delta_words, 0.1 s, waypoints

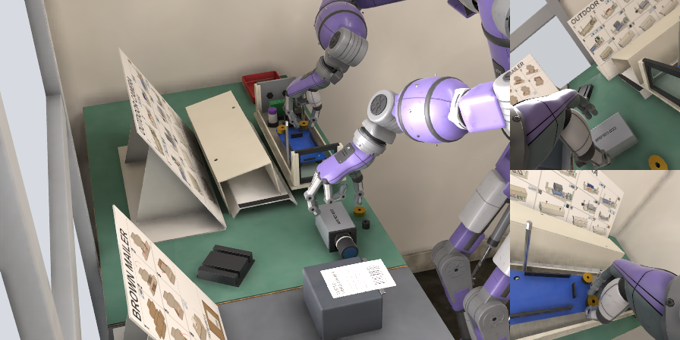R 56 922 1672, 0 100 0, -93 0 37, 18, tips 15 29 124, 25 60 125, 6 62 126, -10 43 56. L 105 917 1323, 0 100 0, 97 0 23, 70, tips 15 -4 125, 24 -89 126, 7 -90 125, -10 -41 66. Base. Camera 959, -3 53 85, 100 6 0

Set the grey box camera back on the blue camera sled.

R right 1 up 1 near 1 ccw 1 open 1t500499500i500501500m500501500r500499500 L up 1 tipaway 0 close 1t500500500i500499500m500499500r500500500 B501500500
